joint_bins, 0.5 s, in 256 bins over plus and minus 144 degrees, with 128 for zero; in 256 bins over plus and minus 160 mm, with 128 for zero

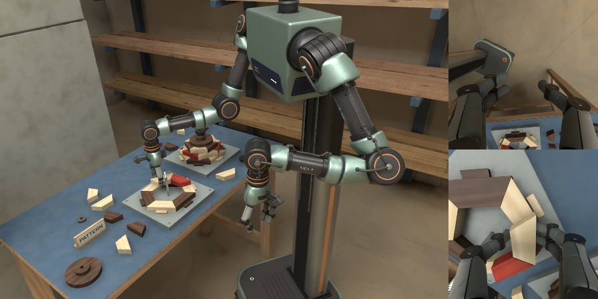R joints 19 -4 70 -4 -90 87, 515 -207 59, -2 0 -100, 8 -100 0, 36, tips 0 -27 145, 12 26 147, -12 26 147. L joints -23 36 133 33 -103 -132, 292 314 181, 0 0 -100, 91 41 0, 48, tips 0 33 146, 12 -32 147, -12 -32 147. Torso joints 931. Base. Camera 596 1030 883, -25 -83 -50, -95 32 -6

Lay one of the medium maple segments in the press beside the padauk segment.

127 127 133 127 124 128 96 128 122 128 128 134 128 128 134 128 128 128 128 128 128 128 98 128 128 128 128 128 128 128 128 128 128 128 128 128
